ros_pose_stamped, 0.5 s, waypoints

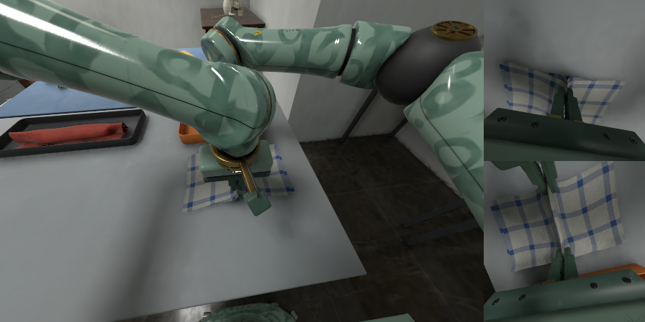R 548 -20 43, -22 0 -98, 0 100 0, 4. L 430 -19 43, 13 0 -99, 0 100 0, 4. Base. Camera 249 -9 347, 62 -7 -78, -11 -99 0
right_pose: {position: {x: 0.5479, y: -0.0197, z: 0.0427}, orientation: {x: -0.002, y: -0.994, z: -0.001, w: 0.110}}
right_gripper: {position: 0.0036}
left_pose: {position: {x: 0.4300, y: -0.0186, z: 0.0434}, orientation: {x: 0.000, y: 0.998, z: -0.002, w: 0.068}}
left_gripper: {position: 0.0042}
base: {forward: 0.0000, left: 0.0000, turn_left: 0.000}

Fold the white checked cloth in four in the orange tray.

right_pose: {position: {x: 0.5488, y: -0.0290, z: 0.1330}, orientation: {x: -0.088, y: -0.991, z: -0.010, w: 0.099}}
right_gripper: {position: 0.0063}
left_pose: {position: {x: 0.4393, y: -0.0091, z: 0.1333}, orientation: {x: 0.090, y: 0.993, z: -0.006, w: 0.078}}
left_gripper: {position: 0.0054}
base: {forward: 0.0001, left: 0.0001, turn_left: 0.000}
